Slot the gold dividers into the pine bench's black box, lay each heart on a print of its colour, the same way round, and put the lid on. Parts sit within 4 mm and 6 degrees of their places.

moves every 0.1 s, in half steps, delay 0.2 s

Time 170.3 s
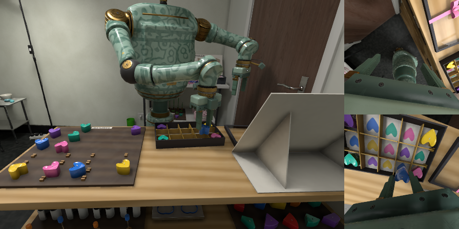C521 R532573404500600500585500553038e462524425 L588556476499600501434500425110e618498542

hold
R500510500
R500522500500498500500
R500530500
R498534501
R498528501
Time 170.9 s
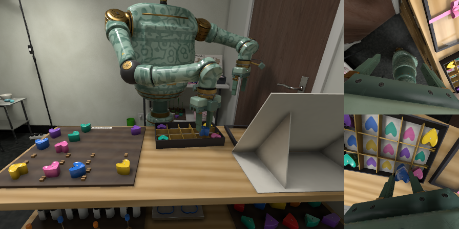C521 R532577404500600500584500554038e463526426 L588556476499600501434500425110e618498542

R500520500
R500512500
R500508500500500500503
hold
hold
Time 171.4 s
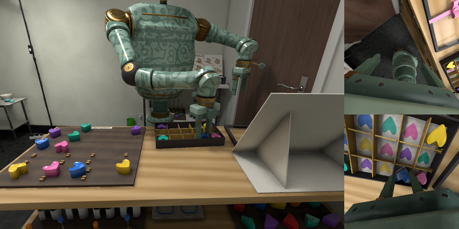C521 R532583404500600500584500554038e463527427 L588556476499600501434500425110e618498542

hold
hold
hold
R498484501
R494466502
R478454505500496500500
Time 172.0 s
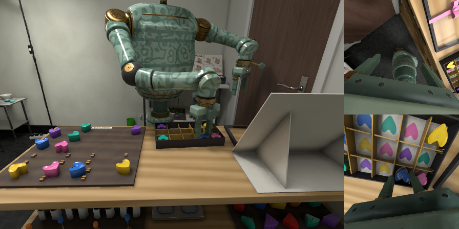C521 R532582404500600500584500554041e463527427 L588556476499600501434500425110e618498542

R456454509500492500500
R426468515500486500500
R402488520501480502510
R388498522501478502500
R382502524501476502500e384512502
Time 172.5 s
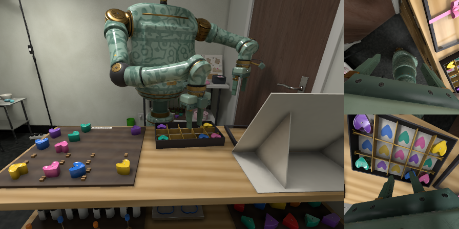C521 R520573406501600499580500560041e453527424 L588556476499600501434500425110e618498542

R381502525501476502500e383506510
R381502525501476502500e381498516
R381504525503476501500e382490522
R381508526503476501500e383486530
R389512523501478502500e392480537
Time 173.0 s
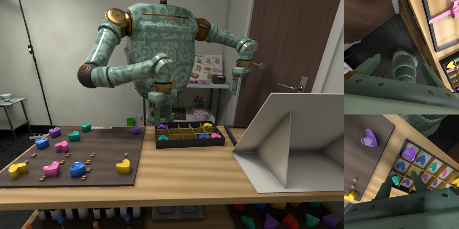C521 R486573413501600499564500577051e416529426 L588556476499600501434500425110e618498542

R401516521501480502500
R428514514501486502500
R454510510501492502500
R478504505501496502500
hold
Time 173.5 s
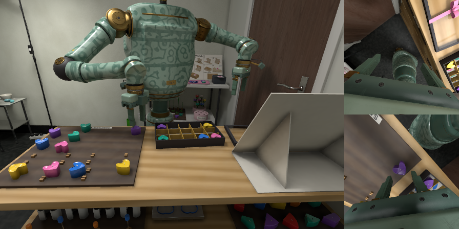C521 R465576417501600500552500586051e395524433 L588556476499600501434500425110e618498542

hold
hold
R500510500
R501518502
R501522502
R500522500
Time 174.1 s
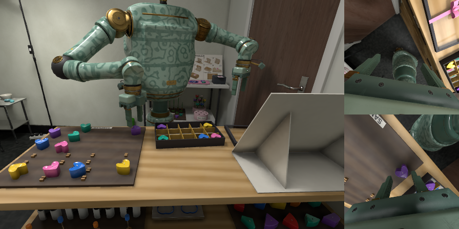C521 R463578418500600500551500586051e393524435 L588556476499600501434500425110e618498542

R500516500
R500510500
hold
hold
hold
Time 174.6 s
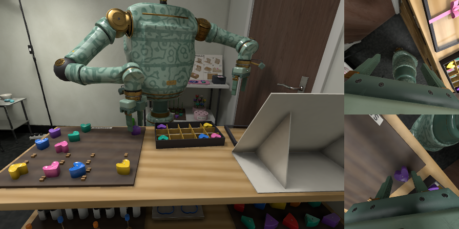C521 R463582418500600500551500586051e394526436 L588556476499600501434500425110e618498542

R499500503500500500485
hold
R500500500
hold
hold
hold
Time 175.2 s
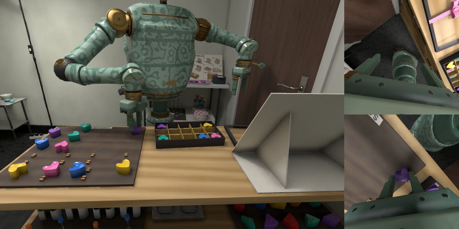C521 R463582418500600500551500586038e394526436 L588556476499600501434500425110e618498542

R500484500
R500466500
R506448498500494500500
R513442495500484500500
R532458489500462500500e531502475
R549480482500440500500e553520476
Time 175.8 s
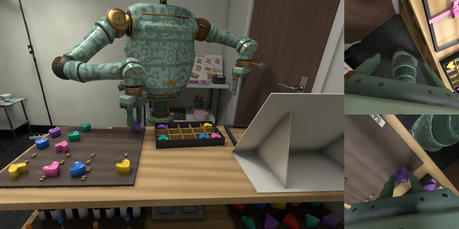C521 R464576418500600500549500587038e394523434 L588556476499600501434500425110e618498542

R566492476500420500500e570528476
R575498472500410500500e580526479
R579500470497406499500e585524481
R579500470497406499500e585522485
R580502470499404498500e589520490
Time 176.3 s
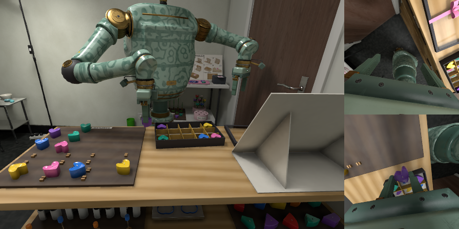C521 R478570412500600501492499600038e408527427 L588556476499600501434500425110e618498542

R579504470499406498500e587516497
R573510473497412499500e583514503
R566514476497422499500e574512507
R546512481497442499500e554508506
R530508488497464499500e533504506
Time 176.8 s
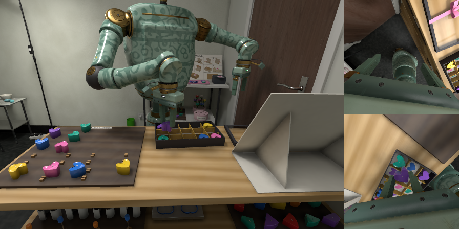C521 R499571404500600501419499558038e432531425 L588556476499600501434500425110e618498542

R513504495497484499500e514504503
hold
hold
hold
R497510499
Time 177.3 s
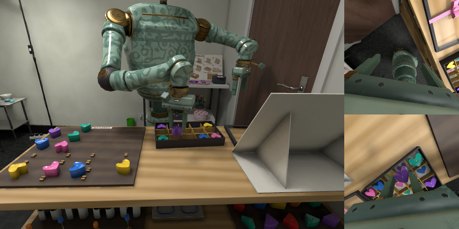C521 R506573402500600500405500531038e440532426 L588556476499600501434500425110e618498542

R497522499
R500532500
R500534500
R500528500
R498520501
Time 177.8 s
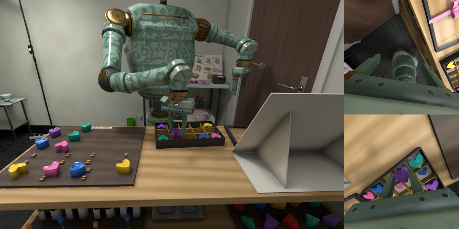C521 R506578401500600500405500532038e440534427 L588556476499600501434500425110e618498542

R500512500
R500506500500500500503
R501502502
hold
R498500501
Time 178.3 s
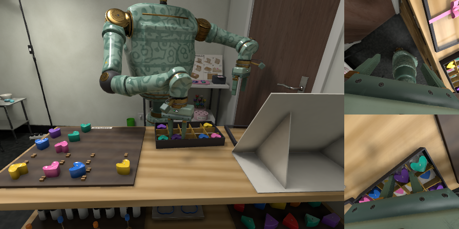C521 R506583401500600500405500531041e440536429 L588556476499600501434500425110e618498542

hold
hold
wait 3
R500484500
R497468497500504500500
R488454486500516500500
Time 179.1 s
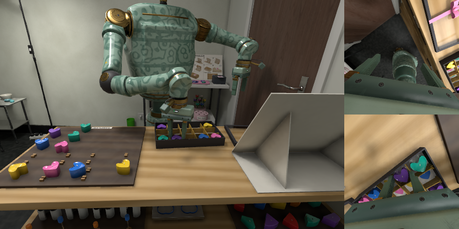C521 R506583401500600500405500531041e440536429 L588556476499600501434500425110e618498542

R474452474500532500500
R457468457500556500500e472484485
R442486442502576499511e466488490
R432498433502586499500e461486490
R430500429500590500500e465484488
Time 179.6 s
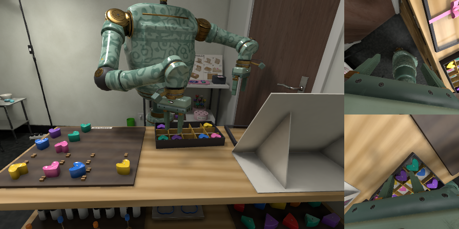C521 R499573394500600500420500560041e434531424 L588556476499600501434500425110e618498542

R430498429500592500500e470484489
R430498427500592500500e474484489
R430502427500592500500
R431506431500590500500
R436510433500584500500
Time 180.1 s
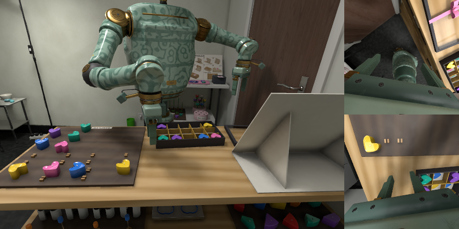C521 R481573375500600500491500600052e426527422 L588556476499600501434500425110e618498542

R443514439500576500500
R459512456498554501500
R474508474498534501500
R489504489498516501500
hold
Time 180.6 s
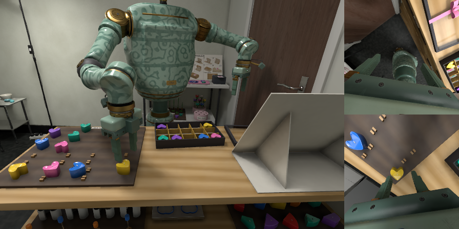C521 R466576359501600500555499584052e425523419 L588556476499600501434500425110e618498542

hold
hold
R499508503
R498518501
R498522501
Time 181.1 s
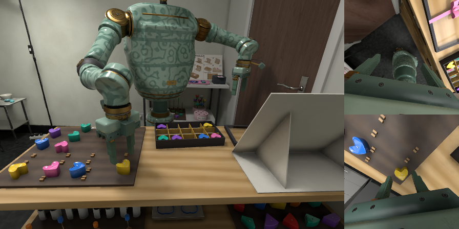C521 R465577358500600500558500581052e425523419 L588556476499600501434500425110e618498542

R500520500500498500500
R501516502
R500510500
hold
hold
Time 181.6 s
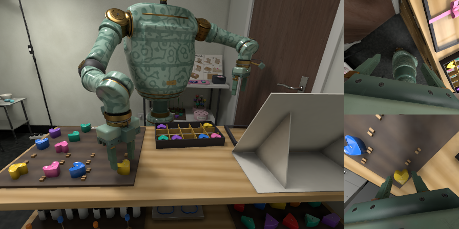C521 R465582359500600500558500582052e426524420 L588556476499600501434500425110e618498542

hold
R501500502500500500485
hold
hold
R498498501
hold
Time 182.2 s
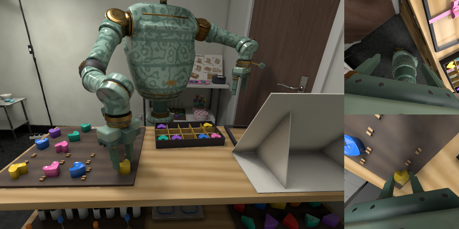C521 R465582359500600500558500582039e426525420 L588556476499600501434500425110e618498542

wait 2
R500484500
R501466502
R504446505500494500500
R511440511500484500500
R529456523500462500500
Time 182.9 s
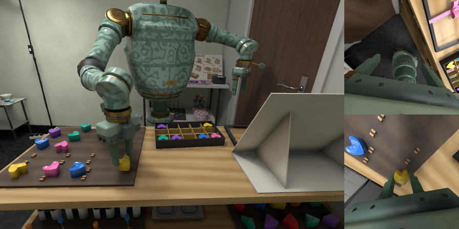C521 R466576359500600500556500583039e425523419 L588556476499600501434500425110e618498542

R545480538501442502500
R561494549501424502500
R567500555500414500500
R571500558502410499500e530520510
R571500558502410499500e536518509
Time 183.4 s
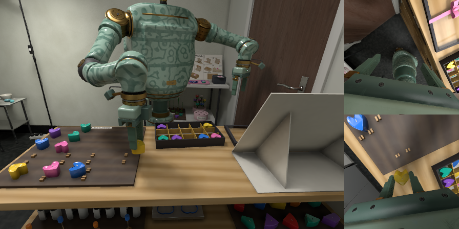C521 R476570368500600500511500599039e426523419 L588556476499600501434500425110e618498542

R570500556500410500500e536514509
R571498558500410500500e538512508
R573498557500410500500
R573500557500410500500
R571502558500408500500
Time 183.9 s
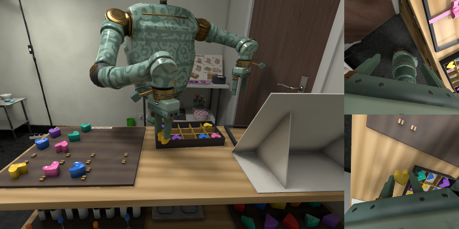C521 R497570384500600500427500569039e437528422 L588556476499600501434500425110e618498542

R568506557499410498500
R567510553499416498500
R558512548500426500500e547510520
R542510535500444500500e537508517
R526508522500464500500
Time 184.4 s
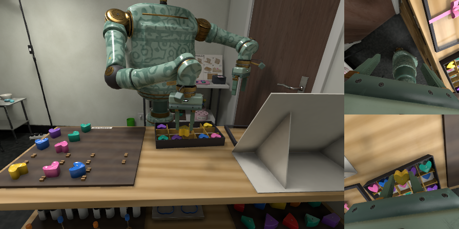C521 R515572399500600500400500496039e450530425 L588556476499600501434500425110e618498542

R511504511500484500500
R503500503499496498500
hold
hold
R498510501500500500500
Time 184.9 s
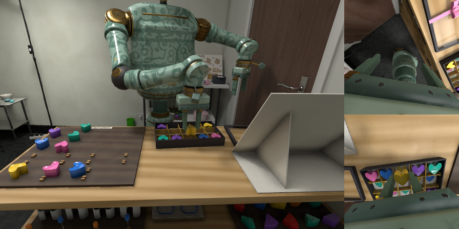C521 R519573402500600500402500479039e453531427 L588556476499600501434500425110e618498542

R498522501500498500500
R498532501
R500534500
R500528500500500500500
R500520500
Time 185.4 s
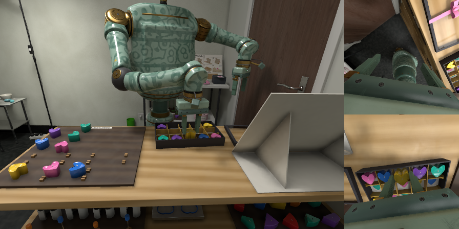C521 R519579401500600500402500479039e453532428 L588556476499600501434500425110e618498542

R500512500
R501508502500500500503
hold
hold
hold
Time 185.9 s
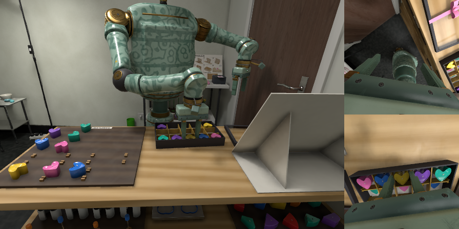C521 R519583402500600500402500478042e453534430 L588556476499600501434500425110e618498542

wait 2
R498484501
R496466500500502500500
R478454500500506500500
R455454501500512500500
R424468503500518500500
R398488504502524499511e404510498
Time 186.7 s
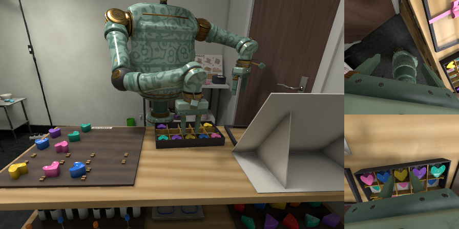C521 R516576402500600500402500481042e448532427 L588556476499600501434500425110e618498542

R383498504503530501500e390508506
R376500503501532502500e383498510
R376500503501532502500e381490516
R377502505503532501500e383484521
R375502505503532501500e384478528
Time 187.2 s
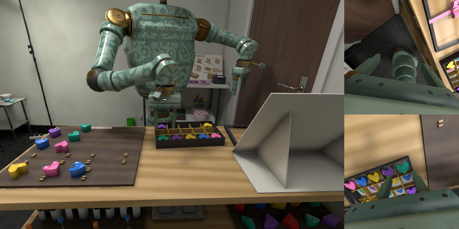C521 R491573402500600499400500503053e425533428 L588556476499600501434500425110e618498542

R377500505501532502500e389470534
R377500505501532502500e392460542
R376500503503532501500e393450545
R376500503502530499500e400442547
R379502504500530500500e405432549
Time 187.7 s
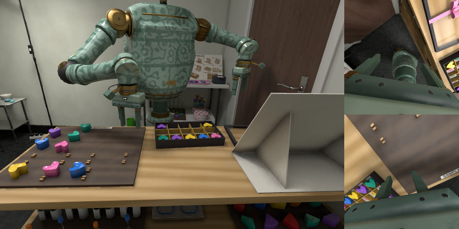C521 R455573403500600500406500535053e389524439 L588556476499600501434500425110e618498542

R379504504501530502500e416422549
R379506504501530502500e429422553
R387510503501528502500e447448556
R398514503501526502500e466484561
R422514504501520502500e482506552
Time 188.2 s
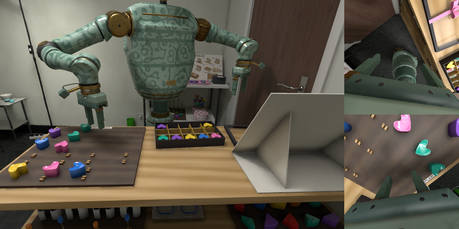C521 R423574404501600500419501559053e369506453 L588556476499600501434500425110e618498542

R451510502501512502500e492508533
R476506503501506502500e497504514
hold
hold
hold
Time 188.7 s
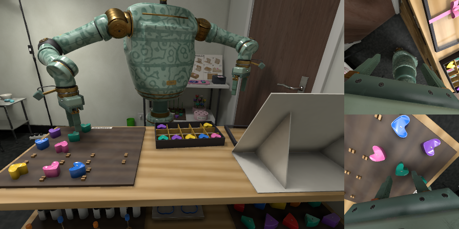C521 R409576404501600500428500569053e366507461 L588556476499600501434500425110e618498542

R500510500
R500518500500502500500
R500522500
R501522502
R501516502
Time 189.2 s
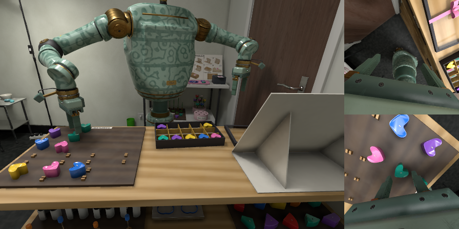C521 R409579404500600501428500570053e366508461 L588556476499600501434500425110e618498542

R500510500
R500506500
hold
hold
R501498502500500500485
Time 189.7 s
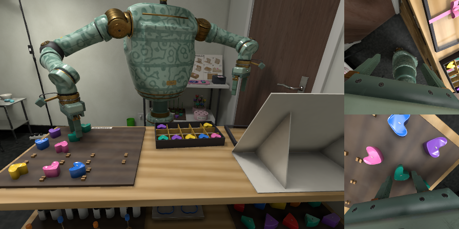C521 R409582404500600501428500570053e367510461 L588556476499600501434500425110e618498542

hold
R500500500
hold
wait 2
R500484500
R500466500
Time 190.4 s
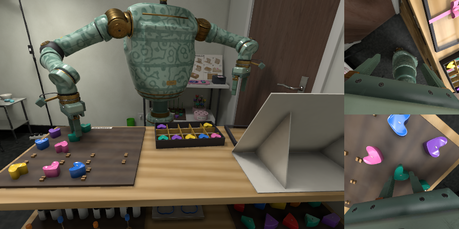C521 R409582404500600501428500570040e367510461 L588556476499600501434500425110e618498542

R507448501500496500500
R521442504500490500500
R552458505500478500500
R579480509500466500500e513472441
R591492511500460500500e525488434
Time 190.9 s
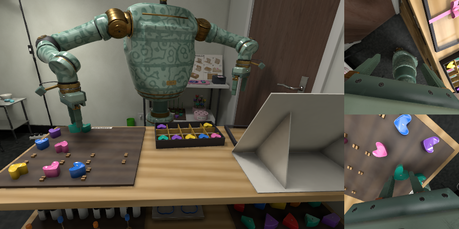C521 R412571405500600500425500566040e365504459 L588556476499600501434500425110e618498542

R593496510500460500500e537538453
R600498512499456498500e553574461
R616500514499450498500e571584456
R621498511500448500500e586580450
R627498511500446500500e598576449
